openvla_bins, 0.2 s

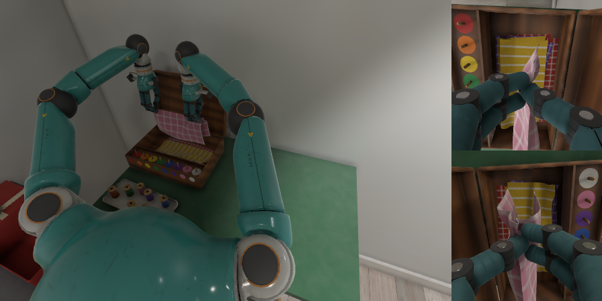R -111 -121 846, 3 73 68, -38 64 -67, 0, tips 0 -7 142, 12 3 144, -12 5 144. L -282 -169 899, 3 73 68, 38 -64 67, 0, tips 0 3 145, 12 -6 146, -12 -8 147. Base. Camera 1479, -3 -73 -68

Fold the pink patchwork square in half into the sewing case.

129 133 133 128 128 128 0 128 128 128 128 128 128 128 128 128 128 133 133 130 128 129 0 128 128 128 128 128 128 128 128 128 128 128 128
